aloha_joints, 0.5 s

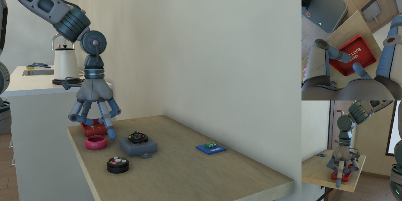R joints -45 62 3 129 0 48 -12, 450 34 5, 0 0 -100, 100 -9 0, 15, tips 0 -17 127, 123 0 139, 0 17 127, -123 0 140. Torso joints 542. Base. Camera 127 -651 250, 60 77 -21, 79 -62 0
[-0.782, 1.078, 0.052, 2.259, 0.001, 0.834, -0.206, 0.09, 0.000, -0.017, 0.127, 0.123, 0.000, 0.139, 0.000, 0.017, 0.127, -0.123, 0.000, 0.140, 0.542, 0.000, 0.000, 0.000]

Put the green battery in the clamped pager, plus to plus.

[-0.770, 1.071, -0.008, 2.214, 0.001, 0.939, -0.211, 0.09, 0.000, -0.017, 0.127, 0.123, 0.000, 0.139, 0.000, 0.017, 0.127, -0.124, 0.000, 0.139, 0.542, 0.000, 0.000, 0.000]
